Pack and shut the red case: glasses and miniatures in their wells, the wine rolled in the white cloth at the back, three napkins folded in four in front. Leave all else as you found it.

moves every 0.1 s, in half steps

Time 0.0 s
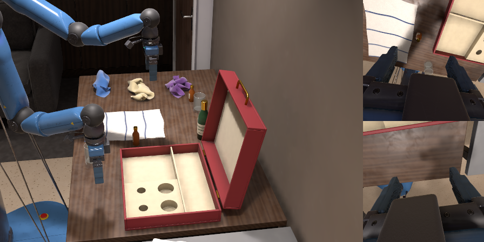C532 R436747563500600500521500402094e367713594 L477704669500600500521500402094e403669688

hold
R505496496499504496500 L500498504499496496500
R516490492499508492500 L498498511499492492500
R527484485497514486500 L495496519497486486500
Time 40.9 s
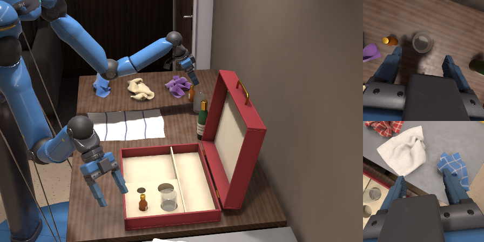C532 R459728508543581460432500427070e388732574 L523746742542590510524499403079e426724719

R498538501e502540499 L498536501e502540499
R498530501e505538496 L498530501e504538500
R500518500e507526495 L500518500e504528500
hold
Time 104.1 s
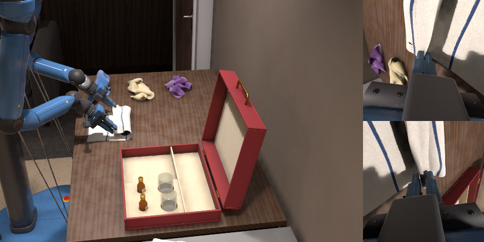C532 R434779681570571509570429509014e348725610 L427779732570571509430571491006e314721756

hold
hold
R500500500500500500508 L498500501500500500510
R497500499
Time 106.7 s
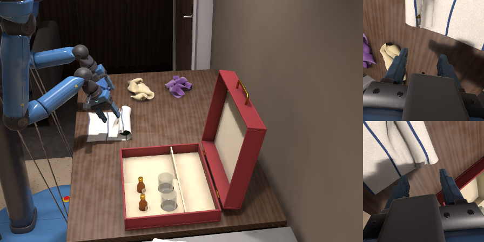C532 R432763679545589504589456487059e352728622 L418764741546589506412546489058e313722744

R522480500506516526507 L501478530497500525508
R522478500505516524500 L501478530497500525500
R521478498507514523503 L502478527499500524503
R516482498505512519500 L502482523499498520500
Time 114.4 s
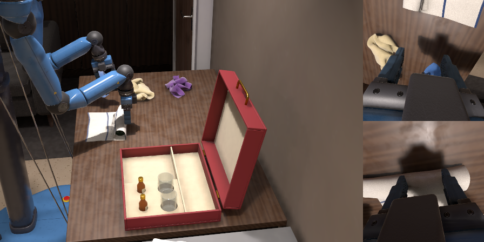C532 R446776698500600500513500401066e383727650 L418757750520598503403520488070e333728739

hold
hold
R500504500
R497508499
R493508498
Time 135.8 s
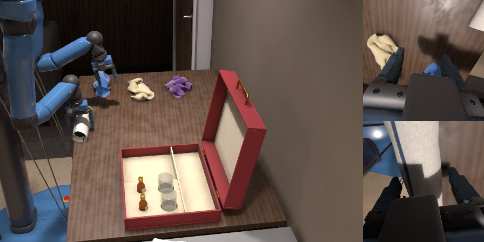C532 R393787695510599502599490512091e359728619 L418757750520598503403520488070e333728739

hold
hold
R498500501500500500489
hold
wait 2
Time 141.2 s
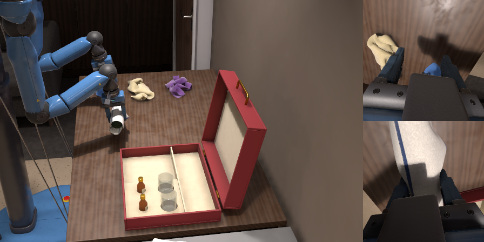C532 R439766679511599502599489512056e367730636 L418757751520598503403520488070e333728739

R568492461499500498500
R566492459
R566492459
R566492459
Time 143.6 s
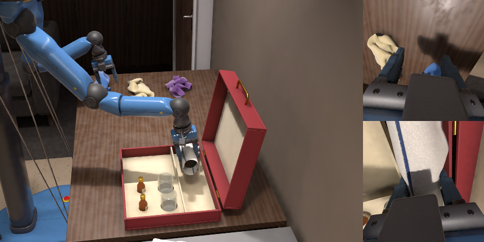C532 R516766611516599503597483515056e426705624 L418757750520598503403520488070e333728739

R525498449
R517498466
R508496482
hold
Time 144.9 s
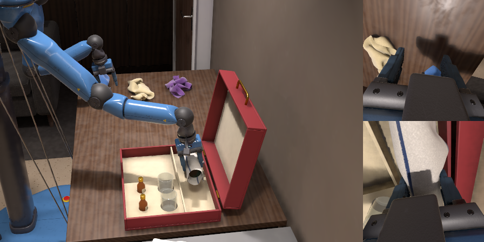C532 R519772604517599503597483515056e432703620 L418763750520598503403520488070e332732739

R500548500e500542500 L500548500e496542500
R500540500e500542500 L500544500e497540499
R500528500e498542501 L498534501e502540499
R498512501e498532501 L498516501e503530501
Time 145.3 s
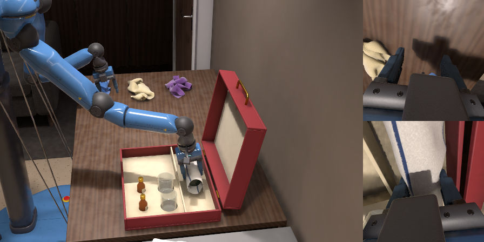C532 R519781604517599503597483515056e432712620 L418772750520598503403520488070e332742739

hold
hold
R500500500
hold
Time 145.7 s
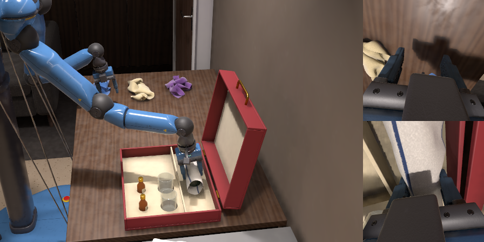C532 R519781604517599503597483515056e432713620 L418771750520598503403520488070e333743739

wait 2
R498500501
R500502500
R500506500
R500508500499500498500
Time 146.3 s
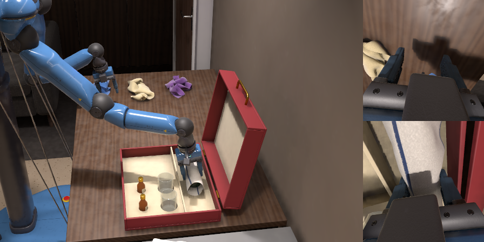C532 R519782604517599503597483515056e432713620 L418772750520598503403520488070e333743739

R500508500
R500508500
R501508502
R501510502
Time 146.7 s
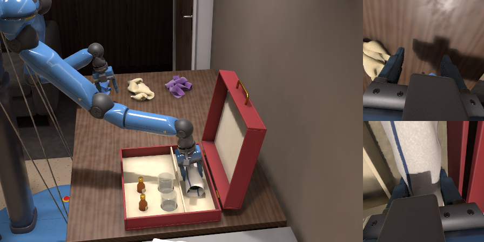C532 R520783604518598503597482515056e432712620 L418771751520598503403520488070e333743739

hold
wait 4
R500508500500500500510
R500506500
R500504500
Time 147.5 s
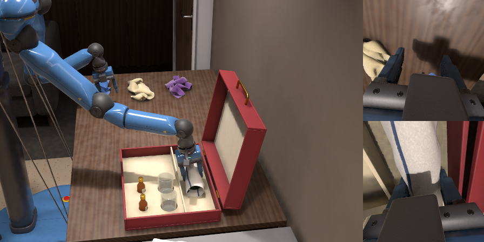C532 R520783604518598503597482515056e433712620 L418772751520598503403520488070e333743739

R500502500500500500512
L500500500
hold
R498496501
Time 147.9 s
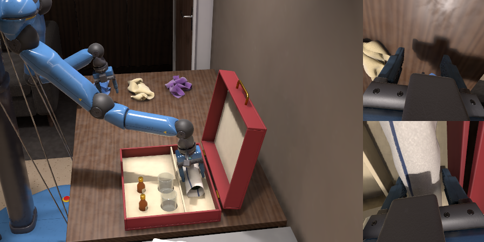C532 R520784604518598503597482515068e432713620 L418772751520598503403520488070e333743739

hold
hold
hold
R500488500
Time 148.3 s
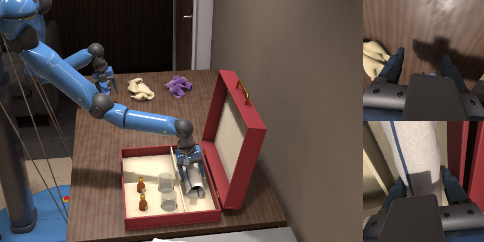C532 R520783604518598503597482515068e432713620 L418772751520598503403520488070e333743739

R498474501
R494462500
R491456499
R493452498
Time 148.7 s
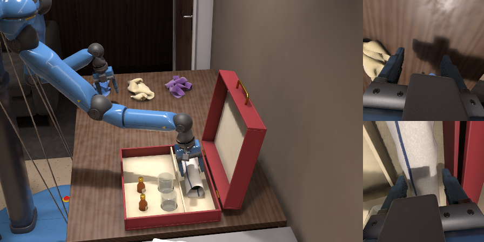C532 R519776604518598503597482515068e430715620 L418772751520598503403520488070e333743739

R493454498
R496464500
R497474499
R498486501
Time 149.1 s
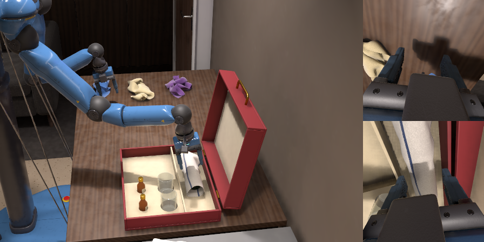C532 R518768604518598503597482515068e429716620 L418772751520598503403520488070e333743739

hold
R500500500
hold
hold
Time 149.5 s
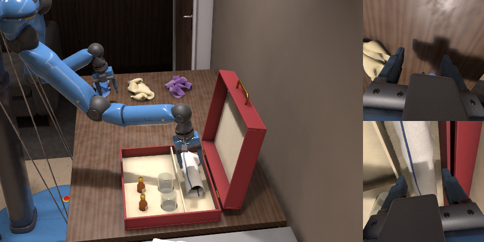C532 R518767604518598503597482515068e430716620 L418772751520598503403520488070e333743739

hold
R485494510502508499500
R467488521506516498500
R452482531509524495500
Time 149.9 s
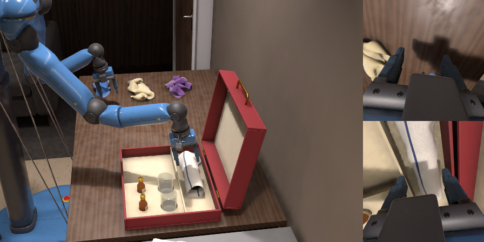C532 R513765607519598504598480506068e426720621 L418772750520598503403520488070e333743739

R442478538510530494500
R437478542512532493500
R438478544513532495500
R439478541513532495500
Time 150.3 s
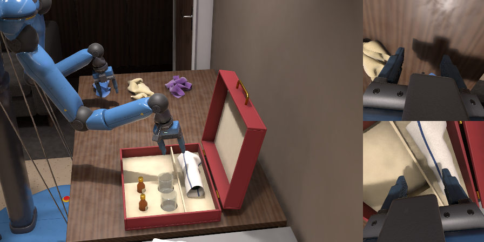C532 R499760616526596507595476481068e412731625 L418772751520598503403520488070e333743739

R439478541513530495500
R437478542513530495500
R439478541512532493500
R438478539512532493500
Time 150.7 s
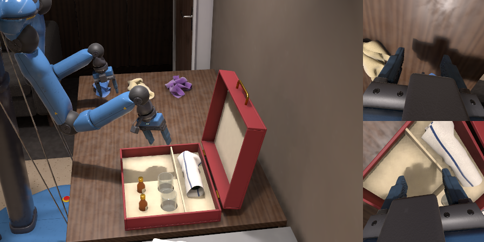C532 R486755625533594509586474456068e399738630 L418772751520598503403520488070e333743739

R439476541513532495500
R439476541513532495500
R438478539513532495500
R438478539513532495500
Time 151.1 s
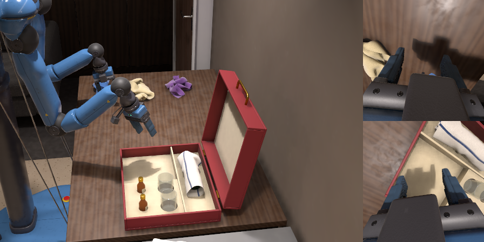C532 R472750633540591508571475434068e385742633 L418772751520598503403520488070e333743739

R439478541512532493500
R438478539512532493500
R440478538513530495500
R453482529509524496500
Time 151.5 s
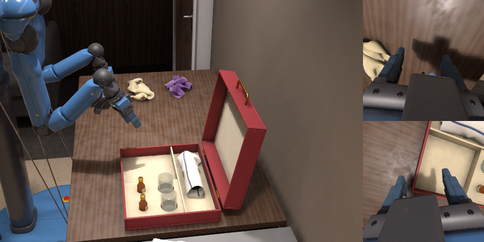C532 R459745642546589506553479418068e372744635 L418772751520598503403520488070e333743739

R469488519506516498500
R485494510
hold
hold
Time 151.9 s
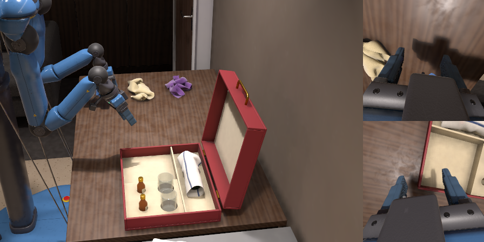C532 R456744644547588505548480415068e368745635 L418772751520598503403520488070e333743739

hold
hold
R500498500 L500496500
R500488500e498488501 L500488500e498488501
R500476500e497474499 L500476500e497474499
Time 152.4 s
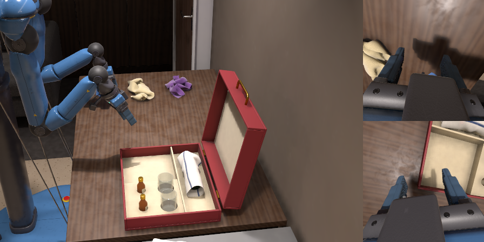C532 R456744644547588506548480415068e369744635 L418771751520598503403520488070e333742739

R500464500e496464500 L500466500e497462499
R498456501e500460500 L500456500e500460500
R500446500e509458501 L500446500e504458500
R500448500e509458501 L500448500e503460501
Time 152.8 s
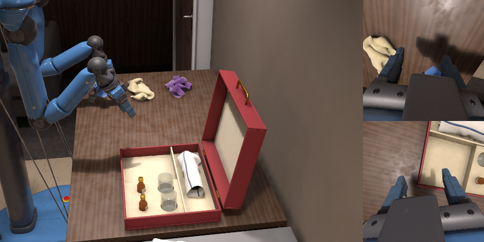C532 R456733644547588506548480415068e369735635 L418761751520598503403520488070e333733739

R500456500e502460499 L500456500e500460500
R500460500e500460500 L500458500e498460501
R500458500e500460500 L500458500e498460501
R500458500e500460500 L500458500e498458501
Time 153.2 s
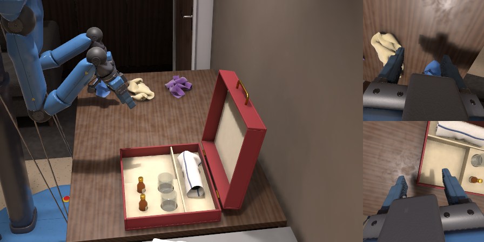C532 R456723644547588506548480415068e370726635 L418751751520598503403520488070e334724740

R500458500e497458499 L500460500e497458499
R500460500e496458500 L500460500e497456499
R500460500e497458499 L500460500e497458499
R500458500e498460501 L498458501e497458499
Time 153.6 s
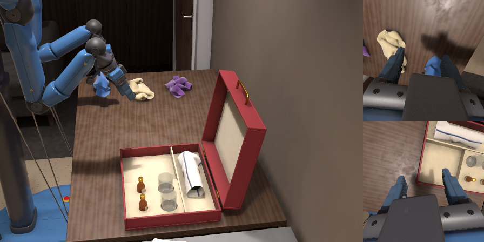C532 R456714644547588506548480415068e370716635 L418742751520598503403520488070e333715740

R500458500e500458500 L498458501e497458499
R500458500e500458500 L500458500e498458501
R500462500e496458500 L500462500e498458501
R500470500e487460499 L500470500e494458500
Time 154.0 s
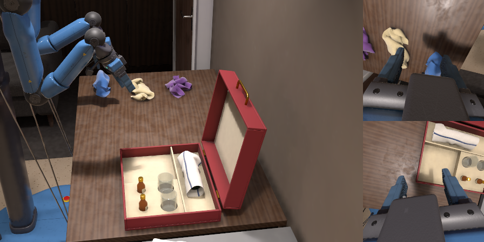C532 R456706644547588506548480415068e369707635 L418734751520598503403520488070e333706739

R499484498e489474500 L500484500e494474500
hold
R498498501
hold
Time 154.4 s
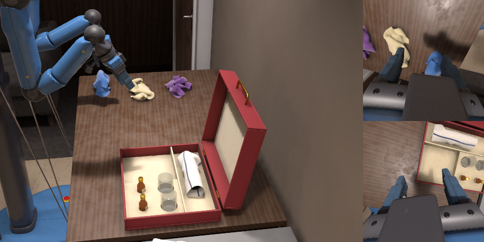C532 R456703644547588506548480415068e368704635 L418731751520598503403520488070e333702739

hold
hold
L490500519502502499503
L479500540504504500505
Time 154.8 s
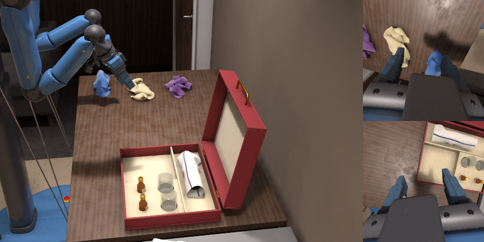C532 R456703644547588506548480415068e368704635 L418731751520598503403520488070e332702739

L467502560506506504500
L461506575508508505504
L460506580510508505500
L461504582510508505503
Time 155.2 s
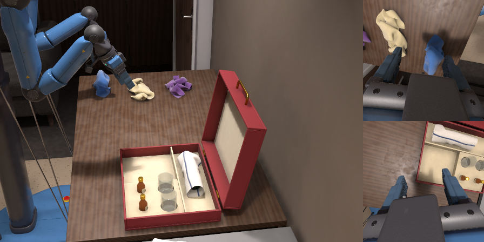C532 R456703644547588506548480415068e368704635 L411732765518598506402518494079e331701733

L459504582510510505500
L466504562508508503500
L484502530
hold
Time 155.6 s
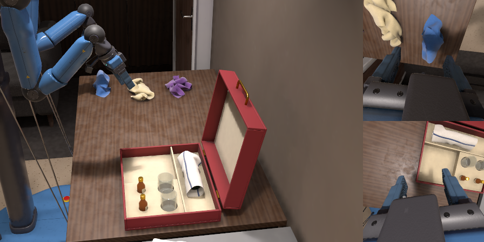C532 R456703644547588506548480415068e368704635 L404733780516598511401516501082e333701729

hold
hold
L504510516501500502503
L507524536501502504506
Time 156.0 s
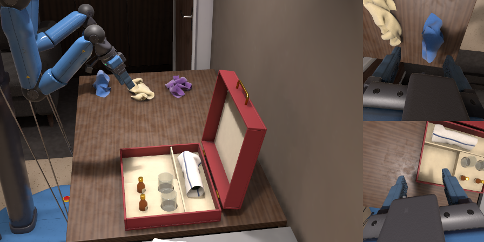C532 R456703644547588506548480415068e368704635 L404734782515598511401515501082e334702730

L512536553500502506500
L514544563500502506510
L516548569500504506500
L515546567500504506500
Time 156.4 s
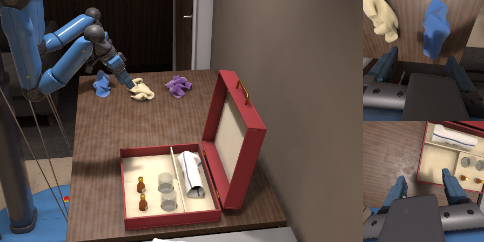C532 R456703644547588506548480415068e368704635 L406742793512599511401512503092e343703735

L512536553502504506500
L507524536501502504500
R499500498 L502510516
L500500504
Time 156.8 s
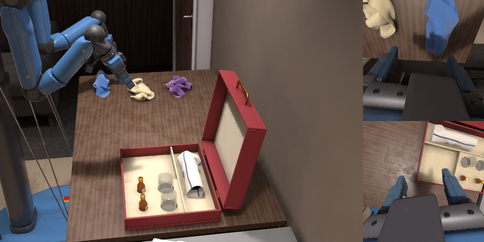C532 R456703644547588506548480415068e368704635 L409749803508599511400508505092e349704740

hold
hold
L500502496500492500500
L503506490500482500496
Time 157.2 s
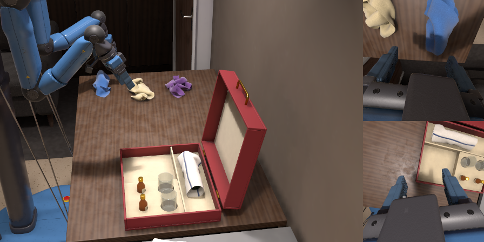C532 R456703644547588506548480415068e368704635 L409749803508599511400508503092e348704740

L504510483497474499500
L503510480497468497492
L505510479497464497500
L505510479497462499495
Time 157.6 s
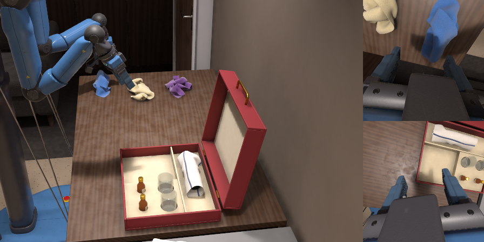C532 R456703644547588506548480415068e368704635 L409751800507599511402509483084e347704739

L505512479497464499500
L504512481497464497496
L503510480495464498500
L505510479495464498496
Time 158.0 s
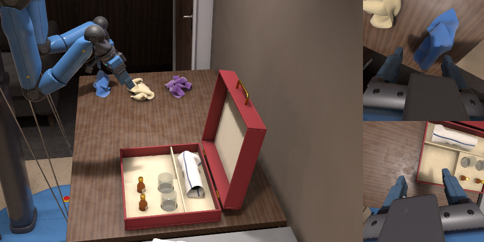C532 R456703644547588506548480415068e368704635 L410754795505599511411510456075e346704738

L505510479497464499500
L505510479497466499496
L505512479497466497500
L505512479497464497496
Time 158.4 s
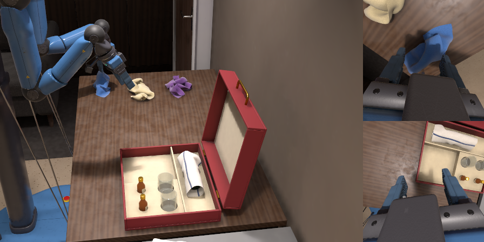C532 R456703644547588506548480415068e368704635 L412756790504599510426509433067e345704738

L505510479497464497500
L505510479497464497496
L505512479497464497500
L505512479496464500496
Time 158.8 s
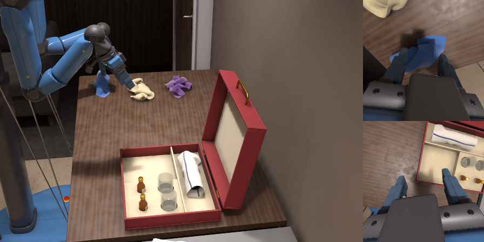C532 R456703644547588506548480415068e368704635 L413759785504600508451509413059e343704737

L503510480496464500500
L505510479497464497495
L505512479497464497500
L505512481497464497496
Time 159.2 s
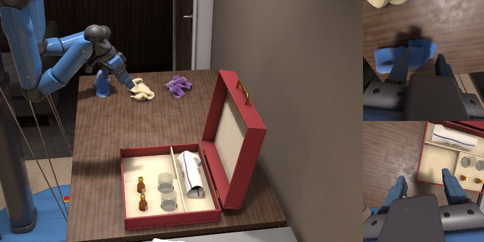C532 R456703644547588506548480415068e368704635 L414762780503600506477507403050e343704737

L504512481497464497500
L499516481497464499497
L496524484497464499500
L491532488498466501497
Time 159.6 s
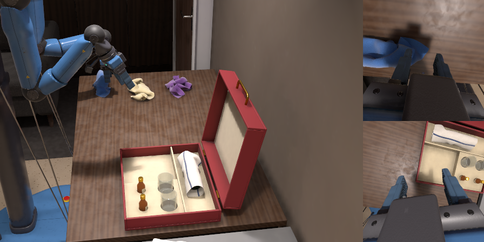C532 R456703644547588506548480415068e368704635 L414765777502600505501505400043e341703737

L484540491498466501500
L480544493498464501497
L478548493499464503500
L479546495499466503500
